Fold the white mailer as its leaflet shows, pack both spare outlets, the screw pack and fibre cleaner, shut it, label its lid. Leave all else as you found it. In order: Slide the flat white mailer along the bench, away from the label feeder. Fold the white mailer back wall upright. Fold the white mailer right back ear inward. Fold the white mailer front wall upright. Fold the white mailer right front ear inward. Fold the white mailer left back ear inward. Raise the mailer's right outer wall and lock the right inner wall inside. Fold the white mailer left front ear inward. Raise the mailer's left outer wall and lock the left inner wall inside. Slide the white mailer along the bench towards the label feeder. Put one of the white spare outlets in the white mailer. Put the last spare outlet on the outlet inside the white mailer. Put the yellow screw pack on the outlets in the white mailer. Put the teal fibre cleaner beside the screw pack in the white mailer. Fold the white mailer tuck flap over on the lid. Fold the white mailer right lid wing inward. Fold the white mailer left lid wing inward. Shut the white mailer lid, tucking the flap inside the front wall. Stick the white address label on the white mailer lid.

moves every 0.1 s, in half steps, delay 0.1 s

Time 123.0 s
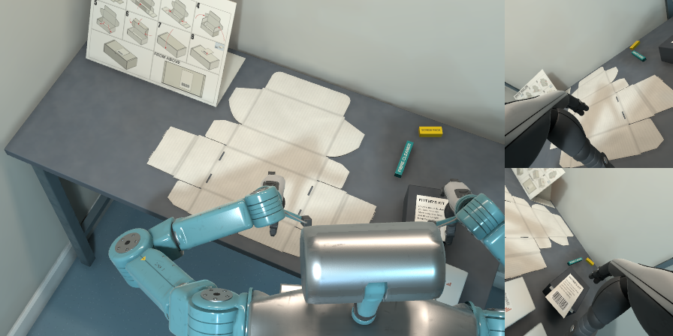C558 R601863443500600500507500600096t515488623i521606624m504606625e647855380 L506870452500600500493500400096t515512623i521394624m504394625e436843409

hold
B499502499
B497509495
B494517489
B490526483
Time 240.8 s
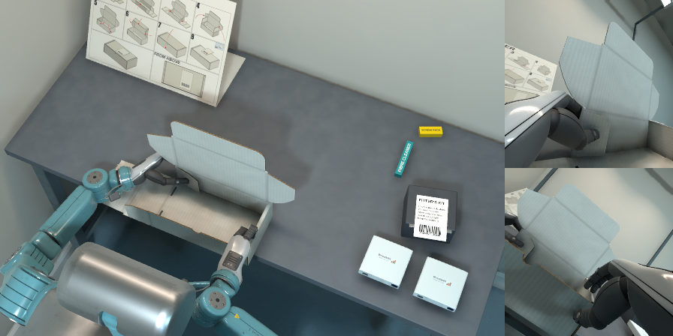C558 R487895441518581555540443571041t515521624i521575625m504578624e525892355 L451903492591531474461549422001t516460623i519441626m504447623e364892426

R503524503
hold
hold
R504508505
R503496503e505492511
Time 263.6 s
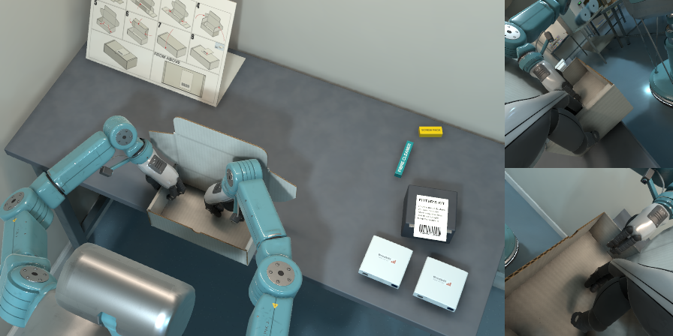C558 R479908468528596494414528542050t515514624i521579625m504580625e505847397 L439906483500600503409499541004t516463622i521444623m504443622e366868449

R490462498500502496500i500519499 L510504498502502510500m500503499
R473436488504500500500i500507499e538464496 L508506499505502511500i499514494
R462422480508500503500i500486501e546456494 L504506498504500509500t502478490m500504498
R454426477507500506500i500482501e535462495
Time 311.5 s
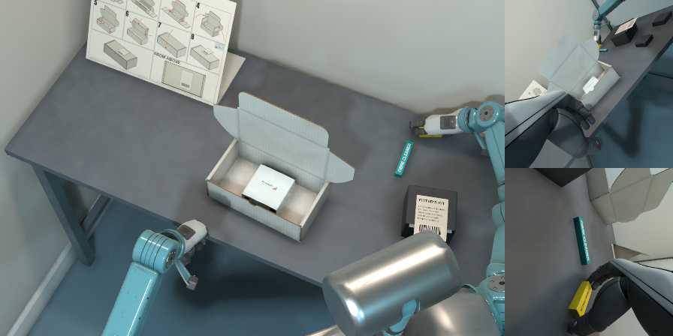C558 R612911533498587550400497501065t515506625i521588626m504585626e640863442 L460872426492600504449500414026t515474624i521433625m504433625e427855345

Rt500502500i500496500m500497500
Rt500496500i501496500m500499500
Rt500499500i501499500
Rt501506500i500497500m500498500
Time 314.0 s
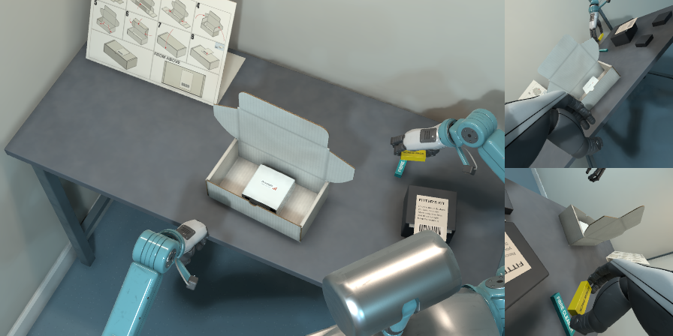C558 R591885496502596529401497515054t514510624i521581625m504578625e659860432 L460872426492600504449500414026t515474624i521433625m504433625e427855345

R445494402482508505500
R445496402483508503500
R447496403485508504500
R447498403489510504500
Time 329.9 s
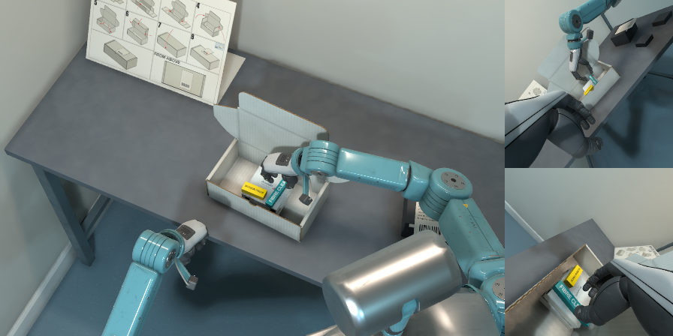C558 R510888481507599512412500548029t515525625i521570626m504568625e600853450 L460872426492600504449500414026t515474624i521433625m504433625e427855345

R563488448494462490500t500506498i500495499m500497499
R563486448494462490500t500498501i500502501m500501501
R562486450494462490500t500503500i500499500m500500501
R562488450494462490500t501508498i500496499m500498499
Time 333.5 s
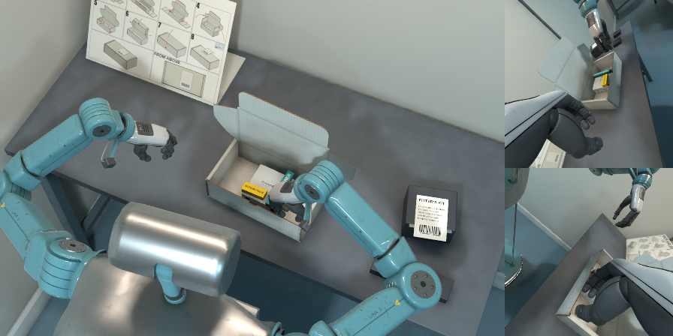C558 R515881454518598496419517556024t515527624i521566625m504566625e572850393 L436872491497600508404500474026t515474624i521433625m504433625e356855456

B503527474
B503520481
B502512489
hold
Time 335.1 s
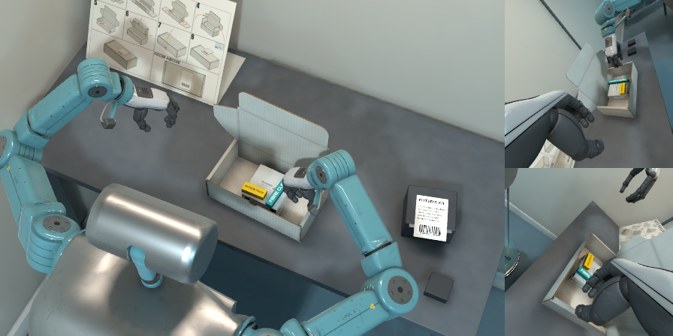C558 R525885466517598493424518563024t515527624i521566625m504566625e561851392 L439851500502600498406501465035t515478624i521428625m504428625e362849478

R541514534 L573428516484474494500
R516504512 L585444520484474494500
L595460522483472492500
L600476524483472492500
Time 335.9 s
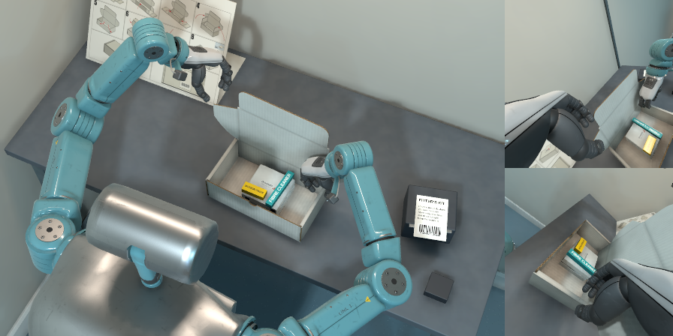C558 R534888474518598494425518563024t515527624i521566625m504566625e559850396 L473832507516596477425497434036t515478624i521428625m504428625e399835488

L604508524483474492500
L604512524483474492500
L597526523485472491500
L585536520486474493500
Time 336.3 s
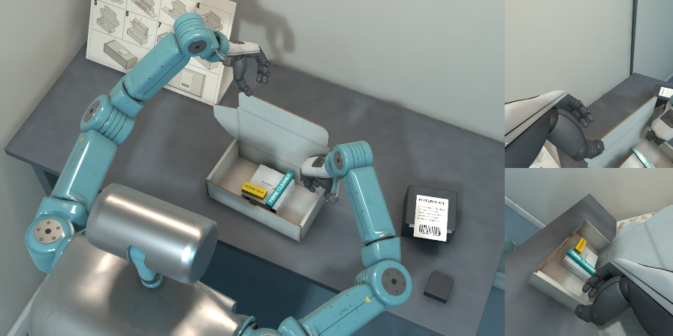C558 R534888474518598494425518563024t515527624i521566625m504566625e559850396 L498832512527591468441490420036t515478624i521428625m504428625e417831485

L551528512491484495500
L518512507
hold
hold
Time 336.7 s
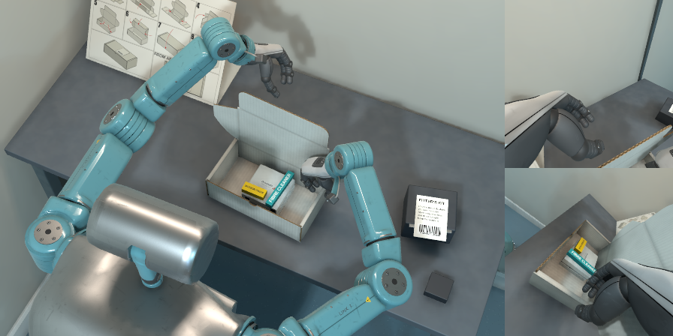C558 R534888474518598494425518563024t515527624i521566625m504566625e559850396 L510837514534588466450486414036t515478624i521428625m504428625e426830481

R502526505t500502500i500498500m500498500
R505548511t501504500i500499500m500499500
R506554513t501512497i500494498m500497499
R507542510t500504500i500497500m500496500
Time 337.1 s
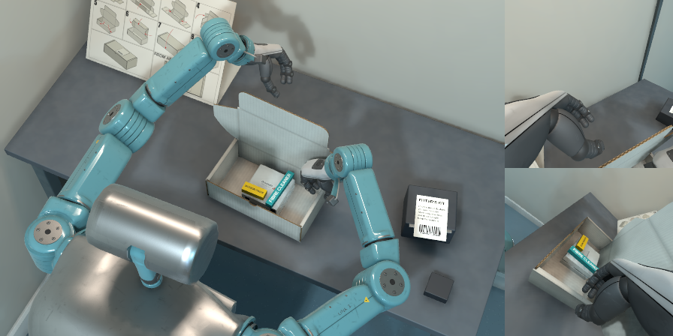C558 R534893475518598494425518563022t515529624i521565625m504565625e558852396 L510837514534587466450486414036t515478624i521428625m504428625e426830481

R504524505t500502501i500497501
R501508502502500499500t500494501m500496500 L500504500t500503500i500497500m500497500
Ri500496500m500495500 L499530498502500499500
Ri500494500 L496552491504500498500m500497500
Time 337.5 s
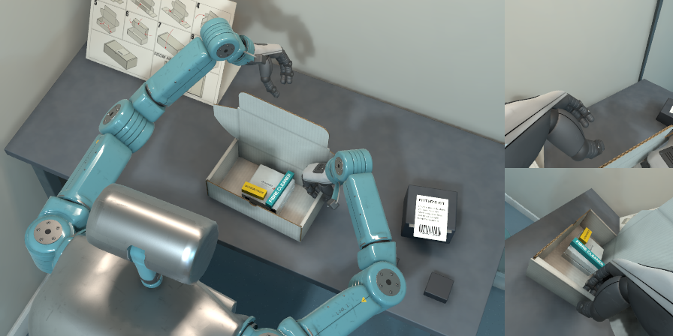C558 R535899476518598494424518563014t515533624i521562625m504562625e557855397 L510837514534587466450486414036t515478624i521428625m504428625e426831481

Rm500501500 L482538469512500493500t500505500i500496500m500496500
Ri500495500m500502500 L467508445520500487500e431556517
R499508498i500494500 L460500434519500489500
R500518500t500502500i500496499m500499500 L464510437512500493500t500504500m500498500
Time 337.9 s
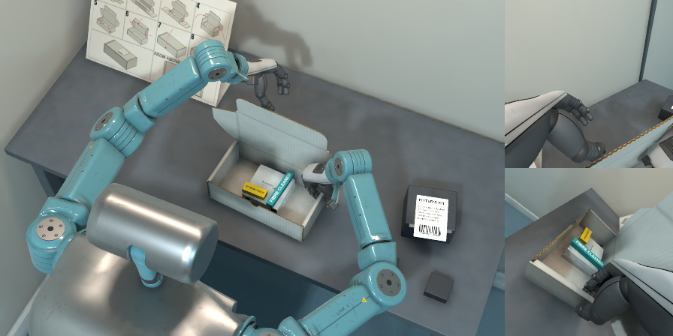C558 R535899476518598494425517563014t515529624i521556626m504560625e557855396 L507844509539588474450497413045t515483624i521423625m504423625e416842484

R502518499t501511498i499493497m500496499 L473524448505502498500t500505501i500498500m500498500
Rt502520494i499489494m500493497 L478536459502502499500t500506501m500498500
R502514499t503525491i499487493m500492496 L485548470i500498500
L489558479t499504500i500500501m500501500
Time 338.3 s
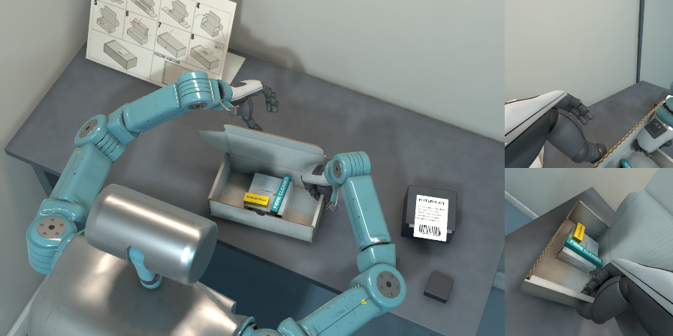C558 R535900476519598496425517563008t514532624i521551624m504558625e557855396 L500848497543588480450504413049t516485625i521421625m504420625e408850485

Rt505524491m501491497 L497562488t498506500i500501500m500501500
Rt506524491i498489495 L503560497t497504500i500502500m500502500
Rt507523492i498489495m501491497 L506548499i500502499m500502500
L507534501t497503501i500502500
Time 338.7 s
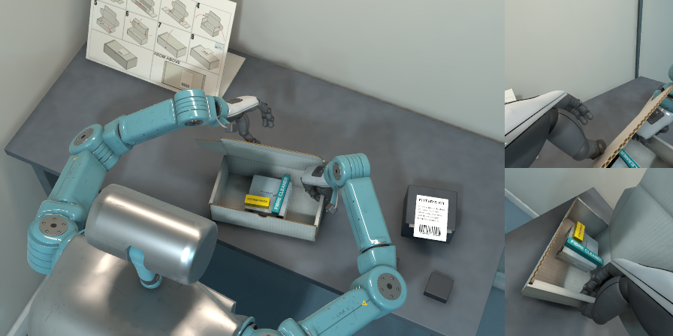C558 R535900476520598498424517563006t510533623i522549623m505559625e557856395 L499859495543588479450504413043t518479624i521421625m504421625e404857483

L508528503t498502500i500501500
L509528505t499496500i500504500m500502500
L510526507t500488498i500510499m500505499
L508522508t501486497i500512498m500507499
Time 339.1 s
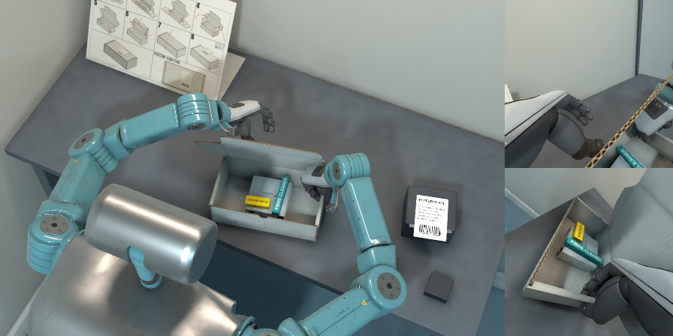C558 R535900476520598498424517562005t509533623i521549623m505558625e557856395 L500864496542588479450503414037t516475624i521423625m504423625e403859482

L508516508t501484495i500514497m500509498
L508510508m500508499
L508508508t501490497i500508498m500507499
L508506509t500495499
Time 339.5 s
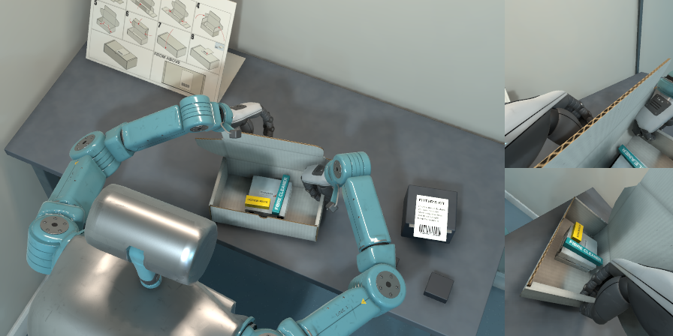C558 R535900476519598496424517563006t510533623i522549623m505558625e557856396 L500867497542588479450503414007t516457619i521439622m504433623e403861482

L508506509t498514506i500495503m500500502
L508506509t498513506i500495504m500501502
L510506507i500497503m500502502
Rt509523491 L510506507i500503500m500504500
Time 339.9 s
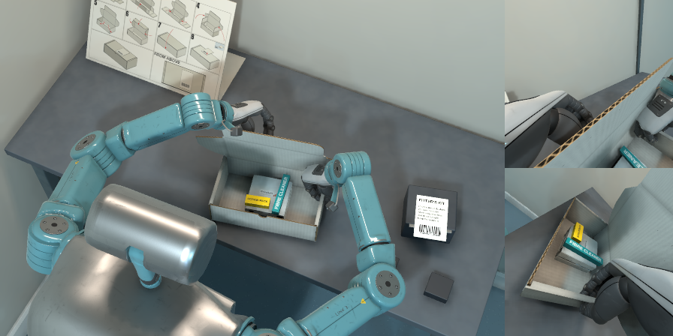C558 R535900476519598496424517563006t510533623i522549624m505558625e557856396 L501867499542588479449503414012t515464623i521437625m504435625e404860482

Lt501497499i500503499m500501499
L508508503t500499500i500502500m500502500
hold
hold
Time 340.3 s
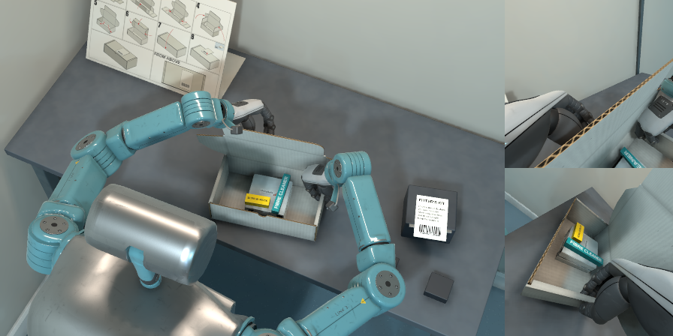C558 R535900476519598496425517563006t510533623i522550624m505558625e557856396 L501867500542588478449503414011t515465624i521440625m504439625e404860482

Lt500501500m500501500
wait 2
L512470512499492503500t500505500i500495500m500495500
L516434521497486503500t500511500i500490500m500490500e534450513
L520410522496482502500t500512500i500489500m500489500e543434514
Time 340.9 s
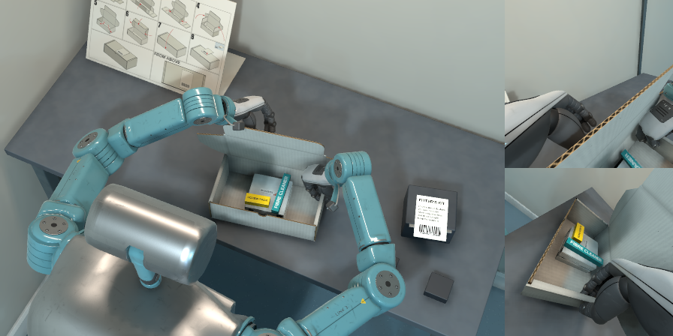C558 R535900477519598496425517563006t511534623i522550624m505558625e557856396 L503862501542588478452502413016t515469624i521437625m504437625e406859482

L522408516496484502500
Rt509522492i498488494m499490495 L533412505496484502500
L548424494496484502500
L566444486496484502500
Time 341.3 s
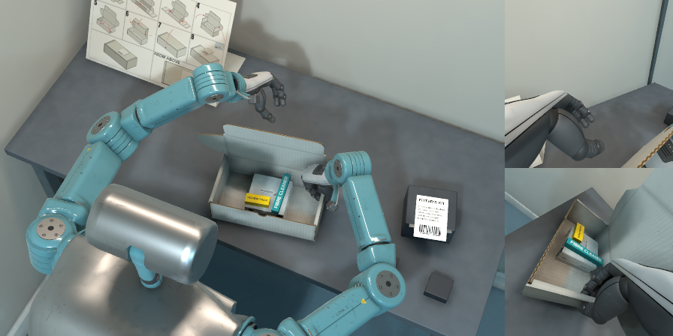C558 R535900476518598496425517563006t510533623i521550624m505559625e557856396 L508844503544588481462498407036t515479624i521428625m504428625e416845484

L581464484496486502500
L589482483496486502500
L587494484496486502500
L556500489498490501500
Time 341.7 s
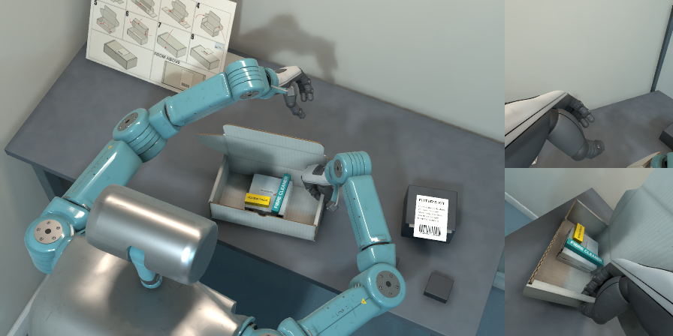C558 R535900476518598496424517563006t510533623i520550624m504559625e557856396 L525837499544588482472495404036t515479624i521428625m504428625e433834478

hold
hold
hold
hold
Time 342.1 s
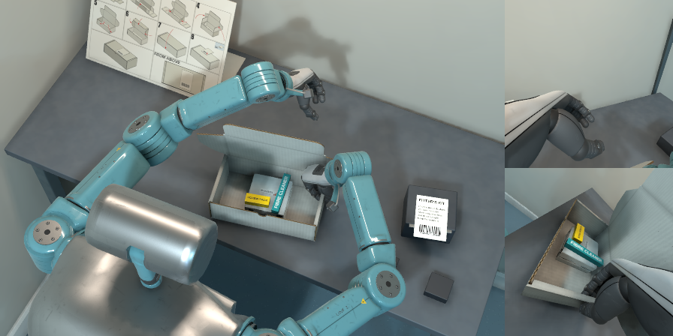C558 R535900476518598496424517563006t510533623i520550624m504559625e557856396 L530836498544588483475494403036t515479624i521428625m504428625e440830473

hold
L503502503
L504502505
hold
hold
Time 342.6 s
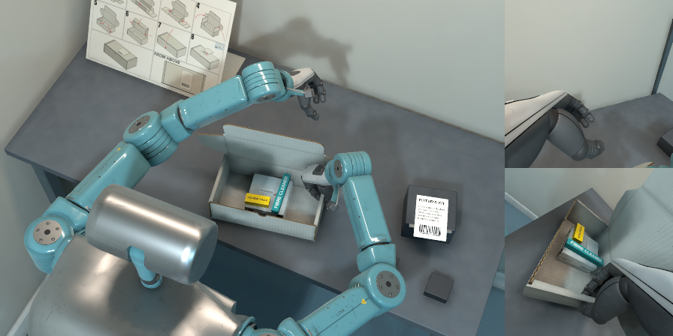C558 R535900476518598496424517563006t510533623i520550624m504559625e557856396 L530837499544588483475494403036t515479624i521428625m504428625e440830473

hold
L498514486506500499500t500505500i500495500m500495500
L494528472514500496500
L491534465515502495500
L491532465514502496500e479532511
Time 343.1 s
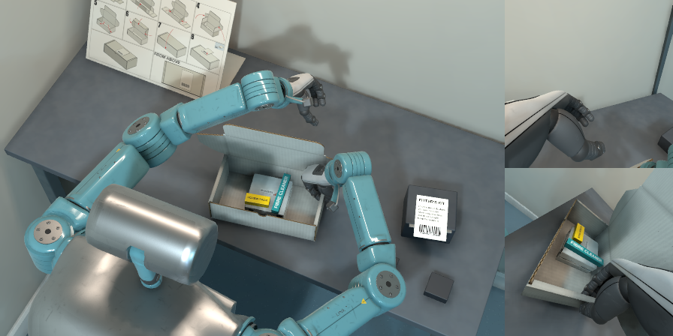C558 R535900476518598496424517563006t510533623i520550624m504559625e557856396 L530839496546588488475499403043t515482624i521424625m504424625e438834474

L492524462508500499500t501503500i500497500m500497500
L491516465504500500500
L491512465503500501500
L491514465502500499500t500503500i500498500m500499500
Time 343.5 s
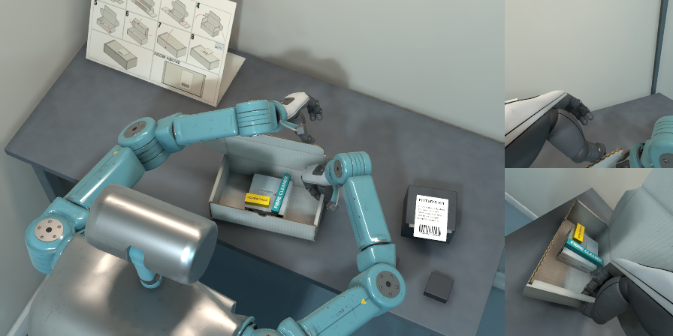C558 R535900476518598496424517563006t510533623i520550624m504559625e557856396 L528844488547588494475507403048t515484624i521421625m504421625e435840476

L494522466502500499500t500504500i500499500m500499500
L493528468
L494538472t499506501
L497544477t498508501
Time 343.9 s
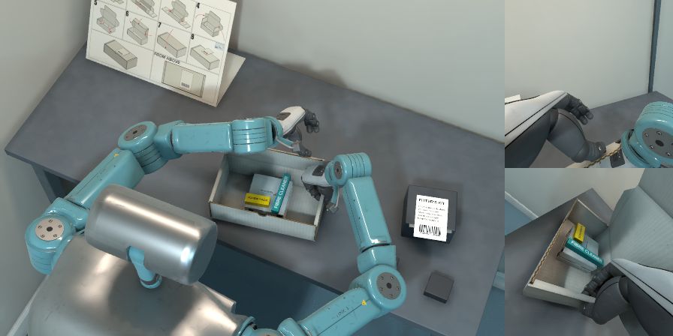C558 R535900476518598497424516563006t510533623i520550624m504559625e557856395 L526846482548588496475509404047t516482624i521420625m504420625e434844476

L499548487t498509501
L501548493t497509500
L501534497t497508500
Lt497508500
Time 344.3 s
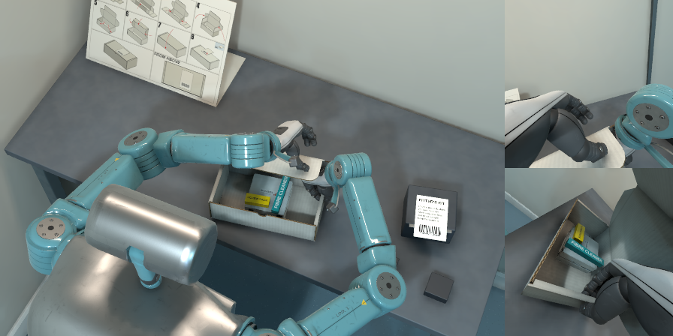C558 R535900476518598497424516563006t510533623i520550624m504559625e557856395 L525855478548588496475509404050t517485625i521420625m504420625e433849475

L503508501t496508500
hold
hold
hold
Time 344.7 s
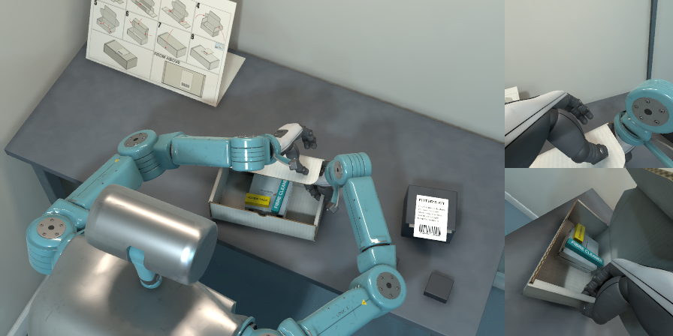C558 R535900476518598497424516563006t510533623i520550624m504559625e557856396 L525856477548588496475509404053t516488625i521420625m504420625e433850475

L502528499506502499500t498502500i500501500e491510504
Rt507517495i500490496m501493497 L502546499510502498500t499495500i500504500m500502500
R501504502t502506499i500497499m500497499 L502542505506500499500t500486498i500509499m500505499
R501500502t500499500i500501500m500501500 L506526508501500502500t501478496i499514498m500508498
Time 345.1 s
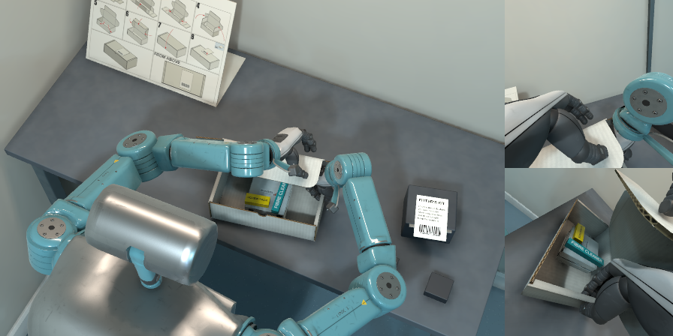C558 R535900476518598497424516563006t510533623i520550624m504559625e557856396 L525860477549587498475512404051t516487625i521421625m504420625e431852476

R500500500t500499500m500502500 Lt500480496i499513498m500508499
Rt500499500i500502500m500502500 L502510505t498505501i500496501m500498501
Rt501498500i500502500m500503500 Lt497512502i500493501
R501500502499500503500t502495500i500508500m500505500 Lt497515502i501491501m500495501
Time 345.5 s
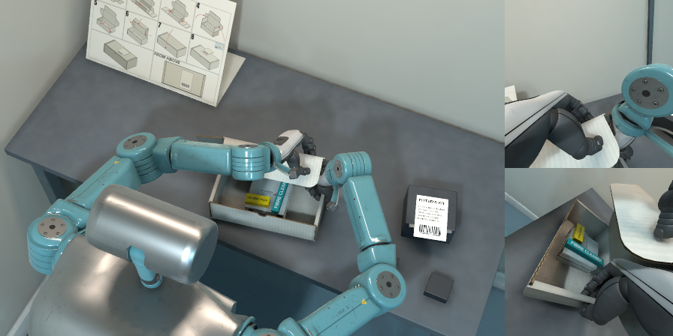C558 R535900476518598495424517563010t509531623i520552624m504560625e557856396 L525863478548587498475512404030t517473623i521429625m504427624e431853476

R502500495507498512500t504494501i500514501m500505500 Lt497510500i500497500m500498500
R505498487516494521500t504496501i501511501e521514463
R506496484520492526500t504500501i501507501 Li500502500m500501500
R505496487521492528500 L502504504t498497500i500503500m500503500
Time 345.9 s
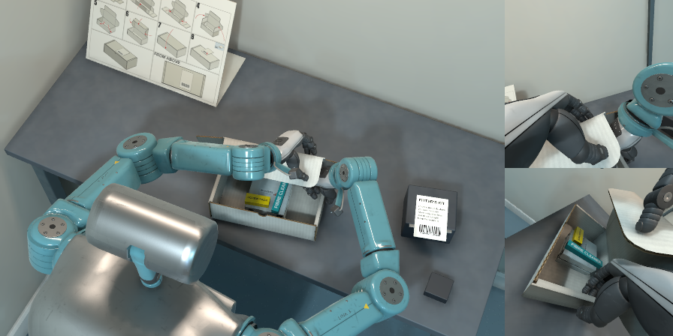C558 R535900475510599501422507562024t512526624i520564625m504566625e559857392 L525863478548588498474512404052t516489624i521421626m504422625e431853476

R504498485521492528500 L502512510498500501500t499494500i500504500m500504500
R505494482521492528500 L504520518496500502500t500491500i500506500m500505500
R502478471517498530500 L506520524495498502500t500497500i500502500m500501500
R500460461512504532500 L506516524492498501500t500493499i500504499m500501499
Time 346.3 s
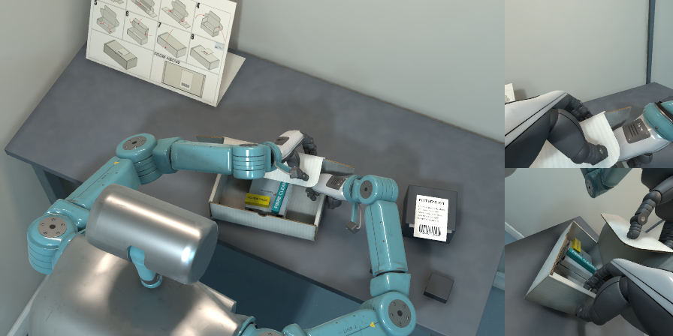C558 R535899473492599515420485558024t515527625i521566625m504566625e562863383 L526865479548588497474511404048t516488624i521425626m504425625e431854475

R511452460502508530500 L506512519494500501500
R529456466494512527500t501498500i500502500m500502500 L504510518496500502500
R560464474486514523500t500497500i500503500m500503500 L504510518496500502500t499497500
R582474477483512521500i500503500 L505508517496500502500
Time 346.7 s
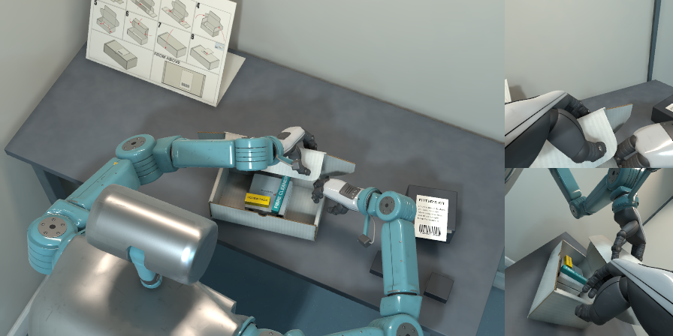C558 R537889465471593522429464560025t515527625i521566625m504566625e565864373 L526867483547588493474506404039t517482624i521429625m504427624e430854475

R559484485488508512500 L505506517496498502500
L505502517496498502500
L505502515496500502500
R501502502 L504504514496500502500
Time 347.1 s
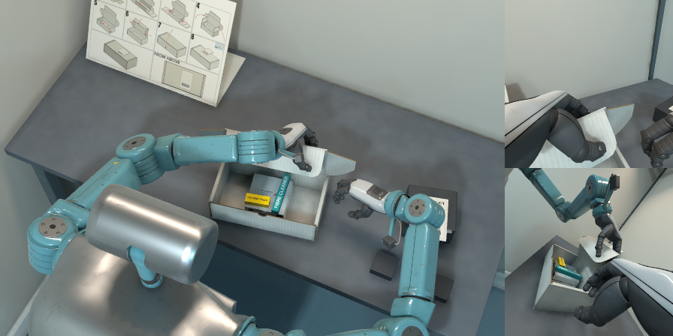C558 R548885461463591516437462568030t515524625i521569625m504569625e567862372 L527867485546588490475502403039t516482624i521430625m504427624e431854475

L502504510
hold
hold
hold
hold
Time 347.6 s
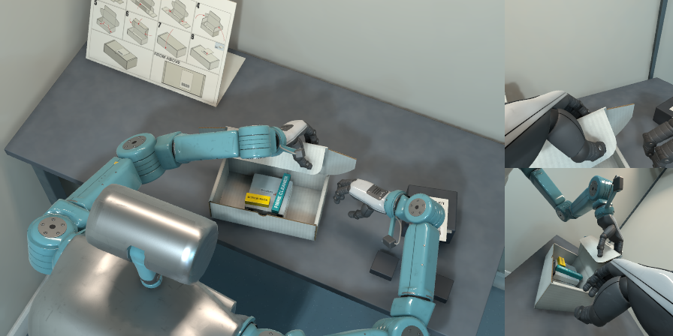C558 R548885461463592516437463568030t515524625i521569625m504569625e567862372 L528867486546588488474500403039t516482624i521430625m504427624e431853475

hold
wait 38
Lt499495500i500503500m500503501
hold
Lm500503500
